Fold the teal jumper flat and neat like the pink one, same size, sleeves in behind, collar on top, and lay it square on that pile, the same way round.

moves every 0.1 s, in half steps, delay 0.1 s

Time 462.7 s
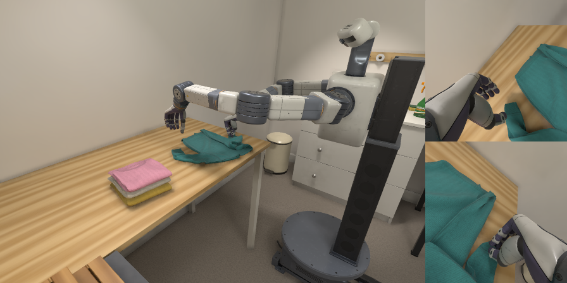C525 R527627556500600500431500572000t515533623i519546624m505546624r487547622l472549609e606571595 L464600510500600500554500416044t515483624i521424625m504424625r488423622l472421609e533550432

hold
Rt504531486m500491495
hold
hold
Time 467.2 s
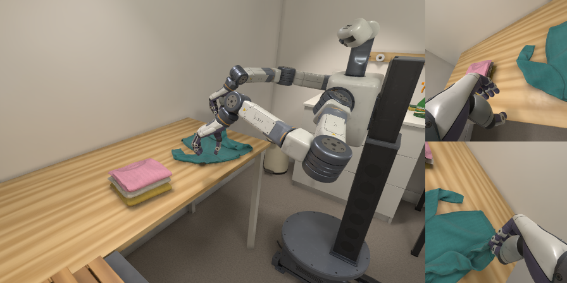C525 R507593545500600500402500520000t513539622i521546624m502547625r487547622l472549609e601552586 L498600455500600500598500480044t515483624i521424625m504424625r488423622l472421609e575571388

R502500506 L499500506 B500500503
R504502509500502500500 L498500511500502500500 B500500504
R503502512 L497502514 B500500505
R504500514502504499500 L497502514500502500500 B500500506
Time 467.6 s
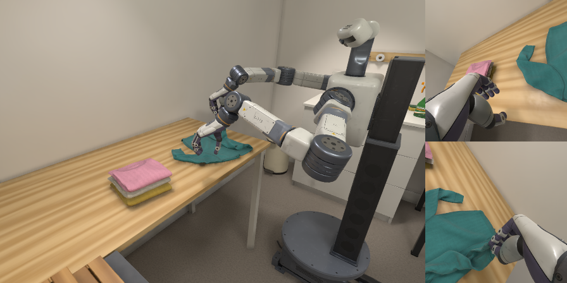C525 R507593545500600500402500520000t513539622i521546624m502547625r487547622l472549609e601552586 L498600455500600500598500480044t515483624i521424625m504424625r488423622l472421609e575571388

R505500516 L495500518500504500500 B500500508
R505500518500504500500 L494500521500504500500 B500500509
R507500522 L494500523500504500500 B500500510
R508500526500504500500 L493498526500504500500 B500500511
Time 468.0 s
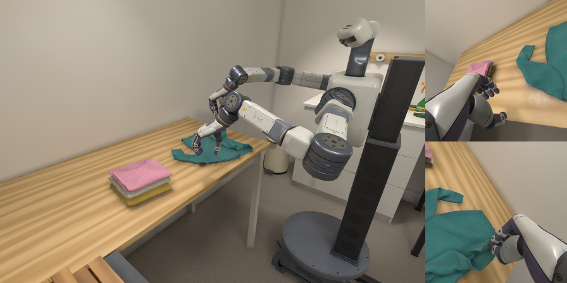C525 R507593545501600500402501520000t513539622i521546624m502547625r487547622l472549609e600552588 L498600455500600500598500480044t515483624i521424625m504424625r488423622l472421609e575569387

R509500528500506500500 L493498529500506500500 B500500512
R510500529500506500500 L491500530500506500500 B500500513
R510500529500506500500 L490500533500506500500 B500500514
R510500534500506500500 L492500534500506500500 B500500515
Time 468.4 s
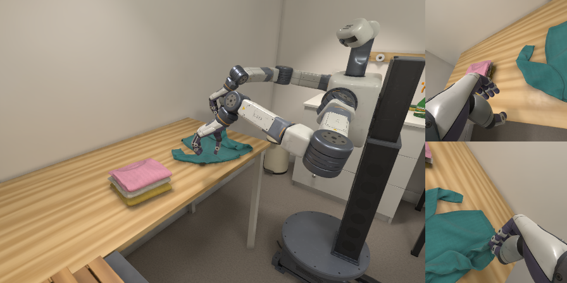C525 R507593545500600500402500521000t513539622i521546624m502547625r487547622l472549609e598552590 L498600455500600500598500480044t515483624i521424625m504424625r488423622l472421609e574566386

R512500536500506500500 L492500539500506500500 B500500517
R513500537500508500500 L490500540500506500500 B500500518
R513500537500508500500 L490500543500508500500 B500500518
R513500542500508500500 L488502544500508500500 B500500519
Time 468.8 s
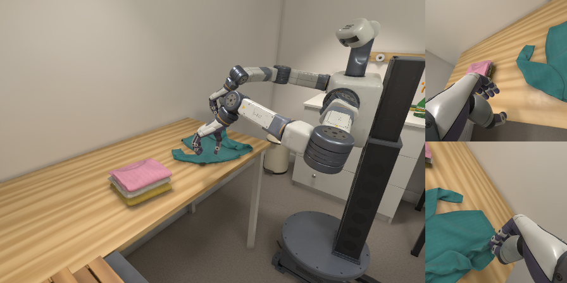C525 R507593545500600500402500521000t513539622i521546624m502547625r487547622l472549609e596551593 L498600455500600500598500480044t515483624i521424625m504424625r488423622l472421609e573562385

R514500543500508500500 L488500547500508500500 B500500520
R515500545500508500500 L489500548501508502500 B500500520
R515498545500508500500 L489500548501508502500 B500500521
R516498547500508500500 L488500551500510500500 B500500522
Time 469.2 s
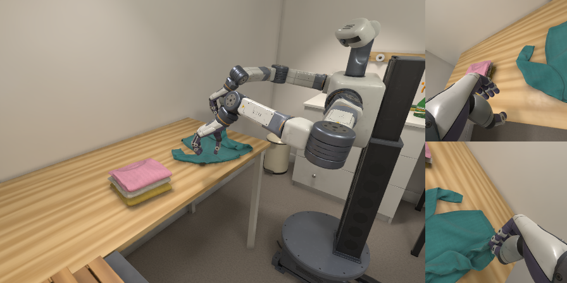C525 R507593545500600500402500521000t513539622i521546624m502547625r487547622l472549609e594551596 L498600455499600500598501480044t515483624i521424625m504424625r488423622l472421609e573559384

R515500548500510500500 L488500551500510500500 B500500522
R516500549499510498500 L487500552500510500500 B500500522
R517500551501508497500 L486500555500510500500e462476530 B500500523
R518500553502510499500 L487498557500510500500e464472529 B500500524
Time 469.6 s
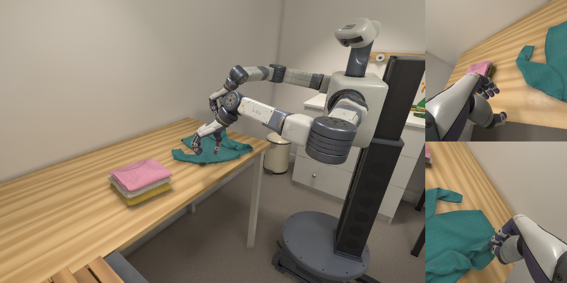C525 R507593546501600500402501520000t513539622i521546624m502547625r487547622l472549609e591551599 L498600455500600500598500479044t515483624i521424625m504424625r488423622l472421609e572554384

R517500551500510500500 L488498554500510500500 B500500524
R517500551500510500500e522510536 L489500555500510500500 B500500524
R518500553500510500500e522510536 L487502557500510500500 B500500525
R518502553500510500500e524502537 L485500558500510500500 B500500525
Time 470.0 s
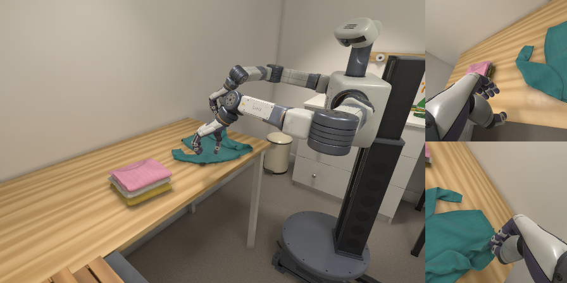C525 R507593546501600500402501521000t513539622i521546624m502547625r487547622l472549609e588552602 L498600455500600500598500479044t515483624i521424625m504424625r488423622l472421609e573550384

R518500553500510500500 L485500558500510500500 B500500525
R518500553500510500500 L485500558501510502500 B500500524
R519500554500510500500 L487500559501510502500 B500500525
R519500554500510500500 L487500557500510500500 B500500525
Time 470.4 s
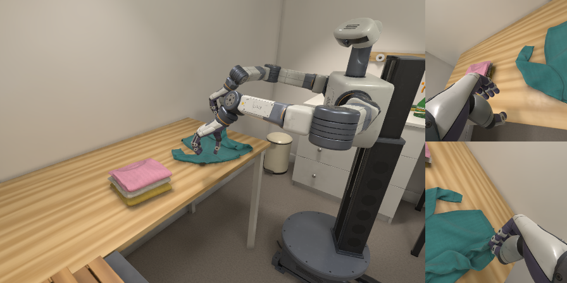C525 R508593546500600500402500521000t513539622i521546624m502547625r487547622l472549609e586552605 L498600456499600500598501479044t515483624i521424625m504424625r488423622l472421609e573547385

R518500553500510500500 L487500557500510500500 B500500524
R517500551500510500500 L487500557500510500500 B500500524
R517500551500510500500 L487500557500510500500 B500500524
R517500551502510499500 L488500554500510500500e470486534 B500500524
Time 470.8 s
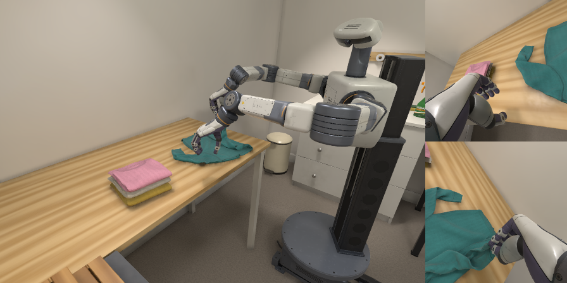C525 R508593546500600500402500521000t513539622i521546624m502547625r487547622l472549609e583552607 L498600456500600500598500479044t515483624i521424625m504424625r488423622l472421609e574546386

R516500549502510499500 L487500552500508500500 B500500523
R518498548500508500500 L487498552500508500500 B500500522
R516500547500508500500 L488500551502508499500 B500500522
R516500547499510498500 L490500550500510500500 B500500522
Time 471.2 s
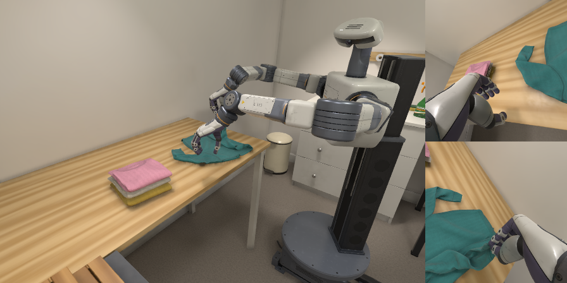C525 R508593546500600500402500521000t513539622i521546624m502547625r487547622l472549609e581552609 L498600456500600500598500480044t515483624i521424625m504424625r488423622l472421609e575544387

R515500545499510498500 L489500548500510500500 B500500521
R514500543500508500500 L489500545500508500500 B500500520
R513500542500506500500 L489500545501508502500e478492529 B500500519
R514500539500506500500 L490500543501508502500 B500500518
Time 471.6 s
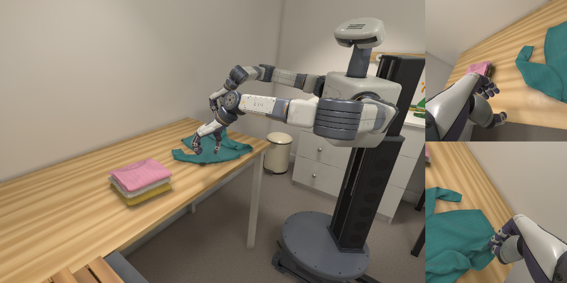C525 R508593546501600500402501521000t513539622i521546624m502547625r487547622l472549609e579553610 L498600456500600500598500479044t515483624i521424625m504424625r488423622l472421609e577543388

R513500537500508500500 L490500540500506500500 B500500517
R512500536500508500500 L491500537500506500500 B500500517
R510500534500506500500 L491500537500506500500 B500500516
R511498531500506500500 L492500534500506500500 B500500515
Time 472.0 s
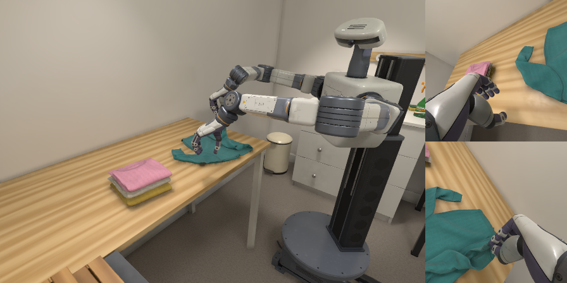C525 R508593546501600500402501521000t513539622i521546624m502547625r487547622l472549609e578553611 L498600456500600500598500479044t515483624i521424625m504424625r488423622l472421609e578543389

R510500529500506500500 L492500532500506500500 B500500514
R509500528500506500500 L493500529500506500500 B500500513
R508500526 L493500526500504500500 B500500511
R507500522500504500500 L495500525500504500500 B500500510
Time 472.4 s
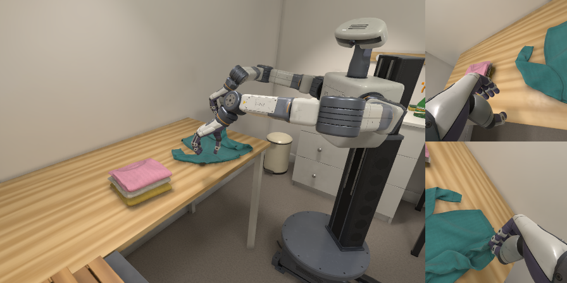C525 R508593546500600500402500521000t513539622i521546624m502547625r487547622l472549609e577553612 L498600456500600500598500479044t515483624i521424625m504424625r488423622l472421609e579543390

R508500519500504500500 L495500522500504500500 B500500509
R507500517 L496500519 B500500509
R505500516500502500500 L496500515500502500500e493492512 B500500507
R503500512 L496500512500502500500 B500500506
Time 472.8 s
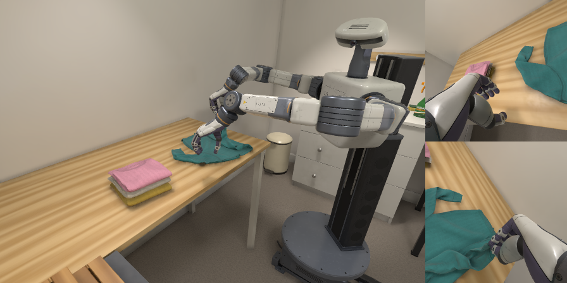C525 R508593546500600500402500521000t513539622i521546624m502547625r487547622l472549609e576554612 L498600456500600500598500480044t515483624i521424625m504424625r488423622l472421609e580543391

R504500509500502500500 L496500512500502500500 B500500504
R502500506 L498500508500502500500 B500500503
R501500504500502500500 L498500504 B500500502
hold
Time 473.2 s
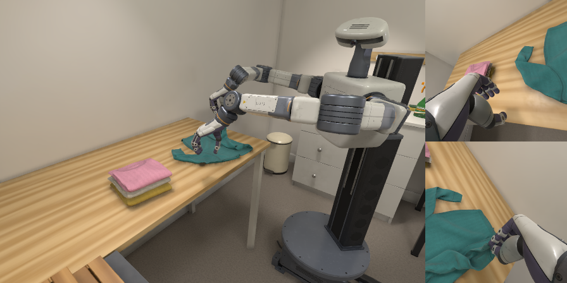C525 R508593546500600500402500521000t513539622i521546624m502547625r487547622l472549609e576554612 L498600456500600500598500479044t515483624i521424625m504424625r488423622l472421609e580542392

R501500502 L501500502
hold
L500500500
hold
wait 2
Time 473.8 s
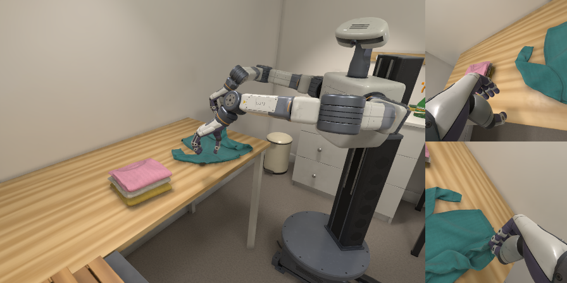C525 R508593547500600500402500521000t513539622i521546624m502547625r487547622l472549609e576554612 L498600456500600500598500479044t515483624i521424625m504424625r488423622l472421609e580542392

R489496491500494500500
R478492481500488500500
R467492472500484500500
R460492464500480500500
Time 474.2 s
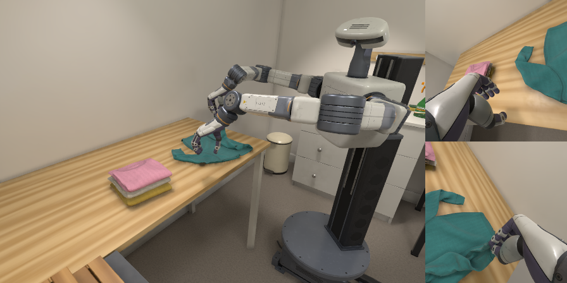C525 R504592543501600500401501514000t513539622i521546624m502547625r487547622l472549609e574553609 L498600456500600500598500479044t515483624i521424625m504424625r488423622l472421609e580542392

R452494460501476502500
R448498458501474502500
R448502458500478500500
R446506459498480501500
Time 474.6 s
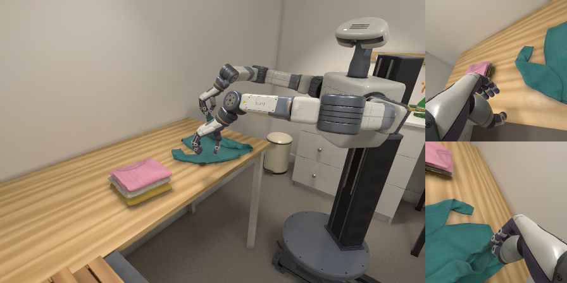C525 R493591534501600500400501496000t512539622i521546624m502547625r487547622l472549609e567553601 L498600456500600500598500479044t515483624i521424625m504424625r488423622l472421609e580542392

R447516460498484501500
R449526462500486500500
R452532464501488502500
R458532470499490503500
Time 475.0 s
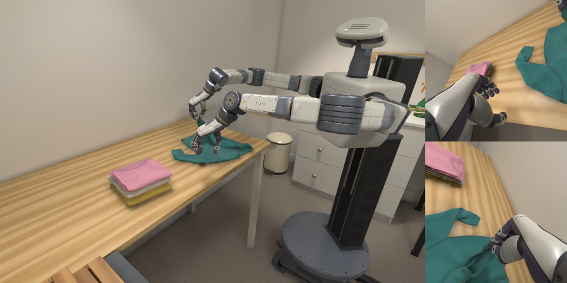C525 R482596526501600500401501485000t512539622i521546624m502547625r487547622l472549609e561556591 L498600456500600500598500479044t515483624i521424625m504424625r488423622l472421609e580542392

R467530479498492501500
R476522485498494501500
R487514492
hold
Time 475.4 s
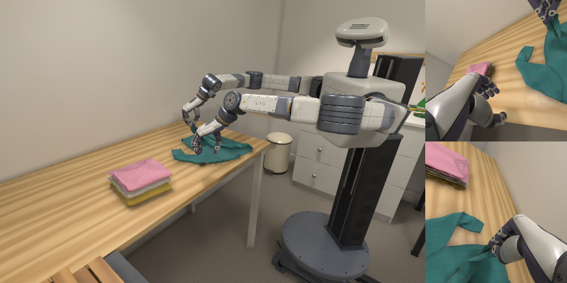C525 R476601522500600500402500480000t512539622i521546624m502547625r487547622l472549609e558559586 L498600456500600500598500479044t515483624i521424625m504424625r488423622l472421609e580542392

hold
hold
hold
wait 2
R506492501501506497500
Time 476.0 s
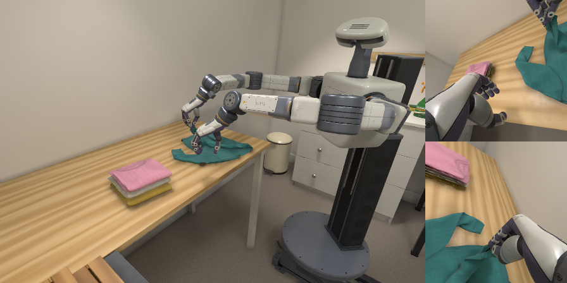C525 R476601522500600500402500481000t512539622i521546624m502547625r487547622l472549609e558559587 L498600456500600500598500479044t515483624i521424625m504424625r488423622l472421609e580543392

R512484504501512494500
R518478505500520493500
R523476506499526488500
R526472507501530487500
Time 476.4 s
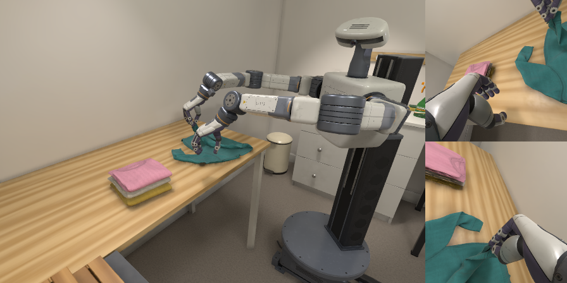C525 R479598523504600499400504492000t512539622i521546624m502547625r487547622l472549609e558555586 L498600456500600500598500479044t515483624i521424625m504424625r488423622l472421609e580543392

R529468507500532486500
R530470509500534486500
R530472509500534486500
R527476508498534487500
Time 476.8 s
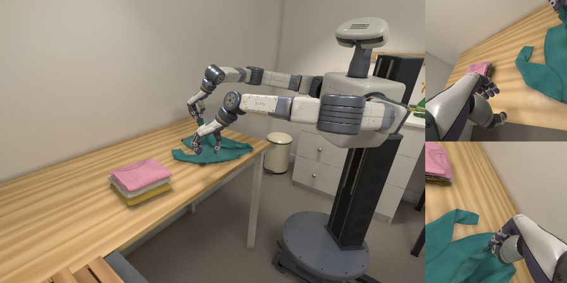C525 R486591525514599497402515516000t513539622i521546624m502547625r487547622l472549609e558551584 L498600456500600500598500479044t515483624i521424625m504424625r488423622l472421609e580543392

R527476508497534488500
R528476510495534489500
R528476510496534491500
R529478512494534492500t506527487
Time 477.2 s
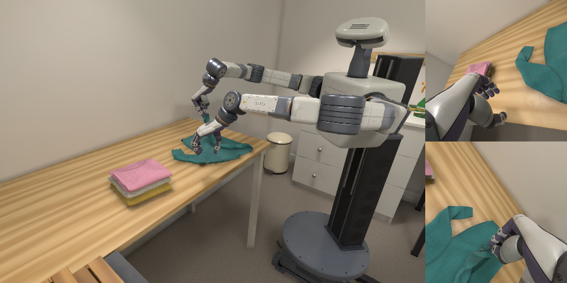C525 R492586526521597489411523540000t513539622i521546624m502547625r487547622l472549609e559547584 L498600456500600500598500479044t515483624i521424625m504424625r488423622l472421609e580543392

R531480511494536492500
R531482511494536492500
R527482508493534490500
R524484508493534490500e504482502
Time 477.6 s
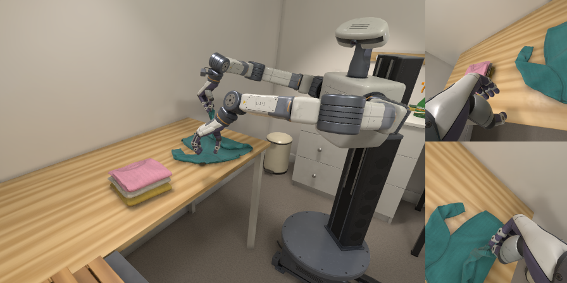C525 R499582528522595479427530561000t513539622i521546624m502547625r487547622l472549609e559546586 L498600456500600500598500479044t515483624i521424625m504424625r488423622l472421609e580543392

R522486507494534492500e507472503
R519488507494536492500e509468503
R513490506496536493500e506472498
R512492504497536495500e508468497
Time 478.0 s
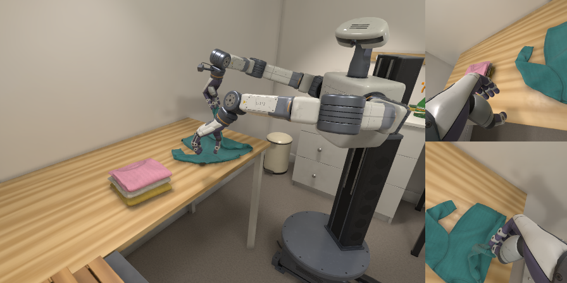C525 R504579529521593469447537576000t513540622i521547624m502547625r487547622l472549609e561540586 L498600456500600500598500479044t515483624i521424625m504424625r488423622l472421609e580542392

R511494502499536498500e507470496
R510494501500536500500e508468494
R508496502500536500500e508470494
R508496502500536500500e507472493
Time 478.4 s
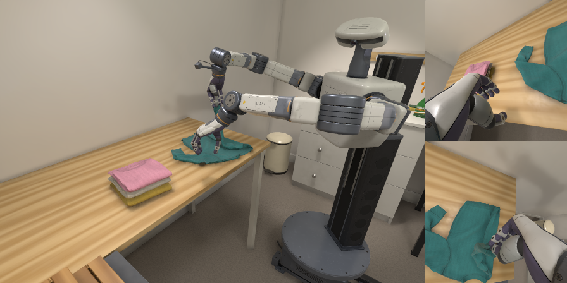C525 R505577530513592464470539587000t513540622i521547624m502547625r487547622l472549609e563533585 L498600456500600500598500479044t515483624i521424625m504424625r488423622l472421609e580543392

R508496502500536500500e506472491
R507496500500536500500e508470490
R507496500500538500500e507472488
R507496500500538500500
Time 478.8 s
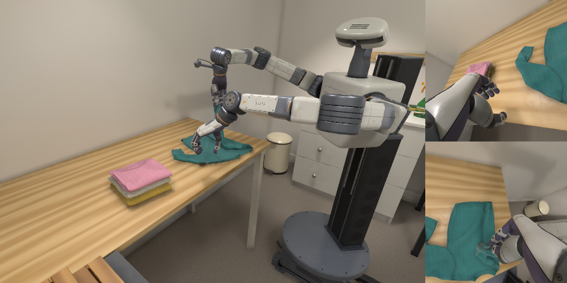C525 R507577530502592461495539592000t513540622i521547624m502547625r487547622l472549609e565527584 L498600456500600500598500479044t515483624i521424625m504424625r488423622l472421609e580542392

R506496501500536500500
R504500499502536499500
R504500499502536499500
R503500498500536500500e499494491
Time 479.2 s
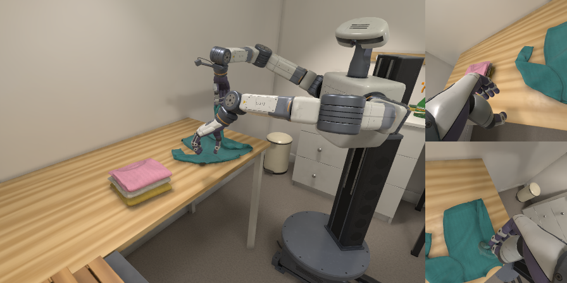C525 R508576530491593463521538590000t513540622i521547624m502547625r487547622l472549609e564526582 L498600456500600500598500479044t515483624i521424625m504424625r488423622l472421609e580542392

R502500499499536498500e505484489
R502498499500536500500e504480485
R502498499500536500500
R502500499500538500500
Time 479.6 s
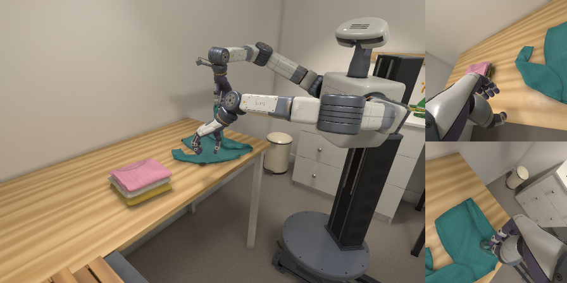C525 R508576530482592467544538581000t513540622i521547625m502547625r487547622l472549609e565523579 L498600456500600500598500479044t515483624i521424625m504424625r488423622l472421609e580543392

R503500501500538500500
R502500499500536500500
R502500499500536500500e500494493
R502500499500536500500
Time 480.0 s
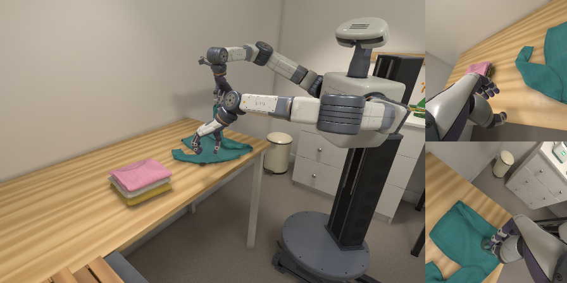C525 R508576530473592473565538566000t513540622i521547625m502547625r487547622l472549609e565523578 L498600456500600500598500479044t515483624i521424625m504424625r488423622l472421609e580542392

R501500497500536500500
R501500497500536500500
R502500499500538500500
R502500499498538501500
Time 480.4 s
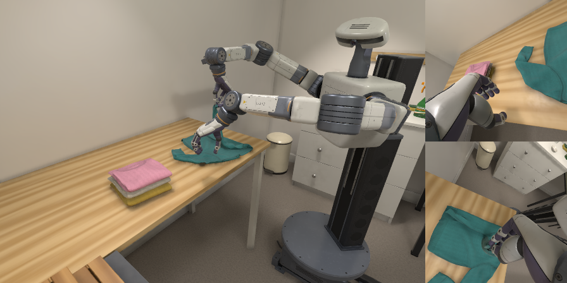C525 R508576530467592482580538546000t513540622i521547625m502547625r487547622l472549609e564523577 L498600456500600500598500479044t515483624i521424625m504424625r488423622l472421609e580542392

R501500497498536501500
R501500497500536500500
R501500497500536500500
R501500497500536500500
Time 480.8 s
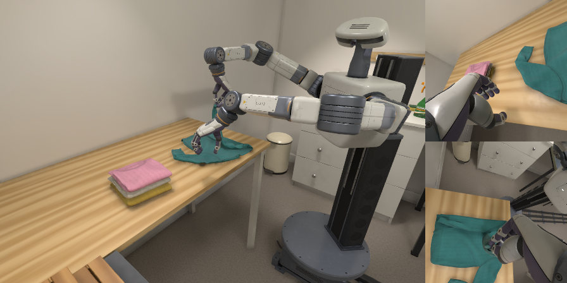C525 R508576530462592491590539522000t513540622i521547625m502547625r487547622l472549609e564523577 L498600456500600500598500479044t515483624i521424625m504424625r488423622l472421609e580542392

R500500500500538500500
R502500499500538500500
R501500497500536500500e503492498
R499500498500536500500
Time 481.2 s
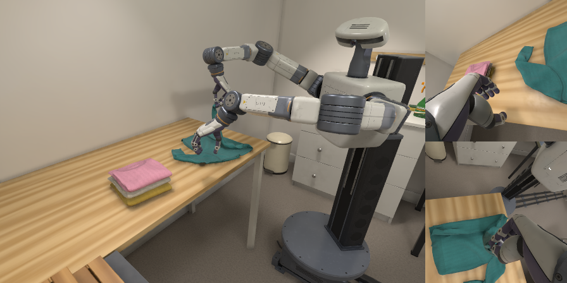C525 R508576530461592502592539496000t513540622i521547625m502547625r487547622l472549609e564522577 L498600456500600500598500479044t515483624i521424625m504424625r488423622l472421609e580542392

R499498498500536500500
R499500498500536500500
R499500498500536500500e499506506
R501500497498534501500
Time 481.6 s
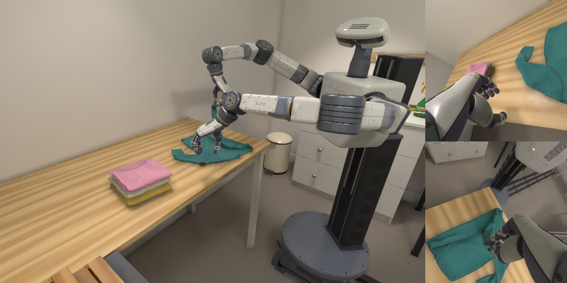C525 R508576530463592513588539471000t513540622i521547625m502547625r487547622l472549609e564522577 L498600456500600500598500479044t515483624i521424625m504424625r488423622l472421609e580542392

R499500498498530501500
R499500498500524500500
R499500498500518500500
hold
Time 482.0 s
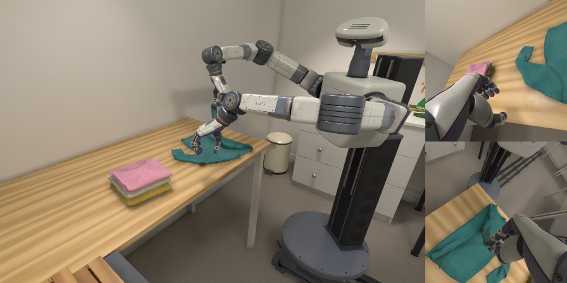C525 R508576529467592520579539453000t513540622i522547625m502547625r487547622l472549609e565522578 L498600456500600500598500479044t515483624i521424625m504424625r488423622l472421609e580542392

R500500500500502500500
hold
hold
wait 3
R493510504500502500500
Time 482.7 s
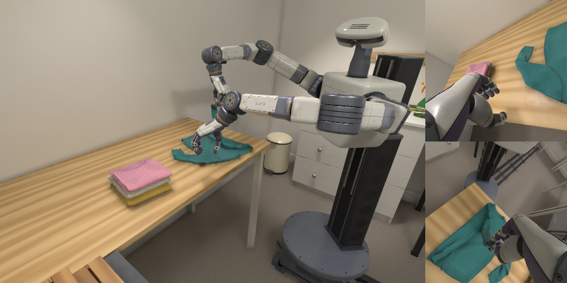C525 R508576529467592521578539452000t513540622i522547625m502547625r487547622l472549609e565522578 L498600456500600500598500479044t515483624i521424625m504424625r488423622l472421609e580542392

R484522505
R475532509500504500500
R470538513500504500500
R469546518500504500500
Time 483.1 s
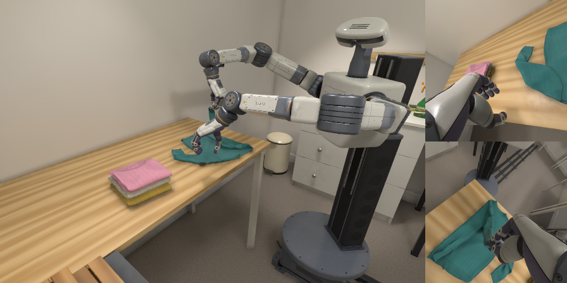C525 R503582531468592522577539450000t513540622i522547625m502547625r487547622l472549609e562526576 L498600456500600500598500479044t515483624i521424625m504424625r488423622l472421609e580542392

R467548522500506500500
R469550525501508502500
R471550529501510502500
R473550532501510502500
